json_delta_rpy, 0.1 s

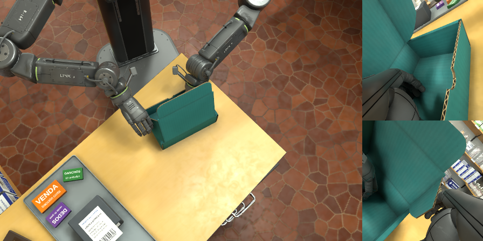R 539 -156 119, 19 5 -98, 94 28 19, 48, tips 13 9 104, 17 70 105, 3 70 105, -10 70 102, -23 72 92. L 527 -4 14, -4 -5 -100, -78 63 0, 53, tips 12 -8 104, 18 -73 105, 4 -73 104, -11 -75 102, -23 -76 91. Base. Camera 940 -221 1184, -31 16 -94, 42 91 1

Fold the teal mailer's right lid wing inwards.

{"right": {"position": {"x": 1.7, "y": 8.1, "z": -0.9}, "rotation": {"roll": 1.1, "pitch": -3.7, "yaw": 0.3}, "grip": 0.59}, "left": {"grip": 0.69}}
